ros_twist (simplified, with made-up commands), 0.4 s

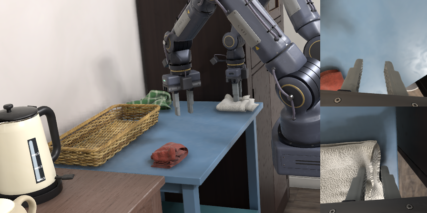R 398 -353 809, 0 0 -100, -3 -100 0, 22. L 456 55 877, 0 0 -100, -70 -71 0, 33. Base. Camera -159 1558 1337, 41 -88 -26, -91 -39 -10

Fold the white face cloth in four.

right_twist: {linear: {x: 0.013, y: -0.004, z: 0.075}, angular: {x: 0.00, y: 0.00, z: 0.07}}
right_gripper: {position: 0.022}
left_twist: {linear: {x: 0.000, y: 0.000, z: 0.000}, angular: {x: 0.00, y: 0.00, z: 0.00}}
left_gripper: {position: 0.033}
cmd_vel: {linear: {x: 0.000, y: 0.000}, angular: {z: 0.000}}
